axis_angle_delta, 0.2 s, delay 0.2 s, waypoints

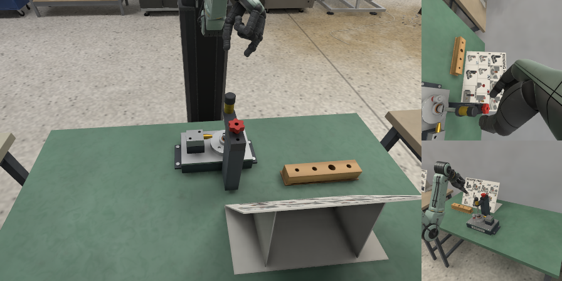R 541 -2 372, 42 -35 -83, 65 76 1, 26, tips 19 25 149, 20 88 150, 8 52 89, -13 48 80. Base. Camera 1158 -185 677, -67 12 -73, 16 99 2

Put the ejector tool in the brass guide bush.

position: 0.0 0.1 0.2; rotation: 0.08 1.00 -0.04 0.7; gripper: 2.7; thumb: 0.0 0.0 0.0; index: 0.0 0.0 0.0; middle: 0.0 0.0 0.0; ring: 0.0 0.0 -0.1
base: 0.0 0.0 0.1
